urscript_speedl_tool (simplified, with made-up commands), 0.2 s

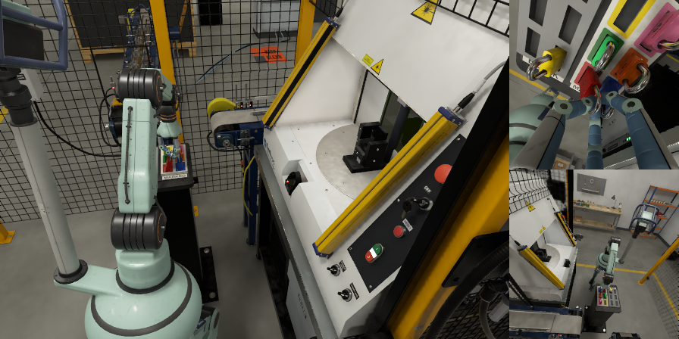R -321 844 1093, -3 98 -18, 97 7 23, 2, tips 0 -1 144, 10 8 147, -11 8 147. Base. Camera 929, 1 64 77, 100 -2 0

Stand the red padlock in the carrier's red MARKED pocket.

speedl(in_tool([-0.003, -0.032, 0.020, -0.52, 0.24, 0.07]), a=5)
rq_move(253)
set_thumb([0.000, 0.000, 0.000])
set_index([0.000, 0.000, 0.000])
set_middle([0.000, 0.000, 0.000])
set_base([0.000, 0.000, 0.00])
